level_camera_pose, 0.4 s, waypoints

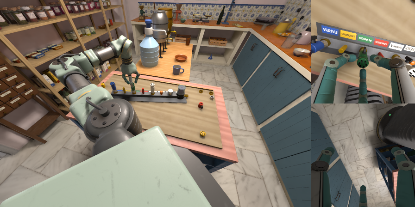R 511 303 -232, 0 100 0, -48 0 87, 142, tips 0 -82 147, 71 41 147, -71 41 147. L -163 437 582, 0 100 0, 76 0 65, 39, tips 0 27 146, 24 -14 146, -24 -14 146. Base. Head 61 48. Camera 571, 0 74 67, 100 0 0
R628576192500600500452500587142t500500500i500500500m500500500 L459609395500600500576500565039t500500500i500500500m500500500 B500500500 E500500

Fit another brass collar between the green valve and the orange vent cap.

L459600395500600500576500565041t500501500
